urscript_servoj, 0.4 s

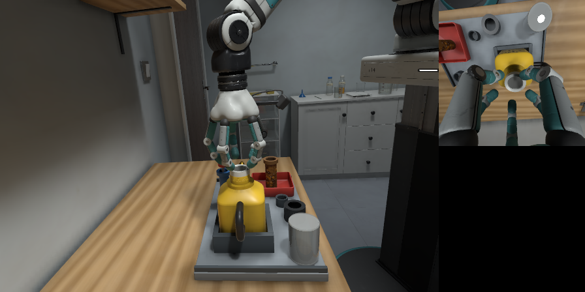R joints -14 50 81 0 50 1, 670 158 214, 0 0 -100, 97 23 0, 55, tips 0 -36 146, 34 -11 147, 21 29 147, -21 29 146, -34 -11 147. Torso joints 814. Camera 803 677 415, -17 -94 -30, -97 21 -9
servoj([-0.2519, 0.8668, 1.4077, 0.0010, 0.8672, 0.0212])
rq_move(166)
set_thumb([0.000, -0.036, 0.146])
set_index([0.034, -0.011, 0.147])
set_middle([0.021, 0.029, 0.147])
set_ring([-0.021, 0.029, 0.146])
set_little([-0.034, -0.011, 0.147])
set_torso([0.814])

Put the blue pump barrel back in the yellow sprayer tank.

servoj([-0.1596, 0.8342, 1.4553, 0.0004, 0.8536, 0.1659])
rq_move(165)
set_index([0.034, -0.011, 0.146])
set_middle([0.020, 0.028, 0.146])
set_ring([-0.022, 0.030, 0.146])
set_little([-0.033, -0.011, 0.147])
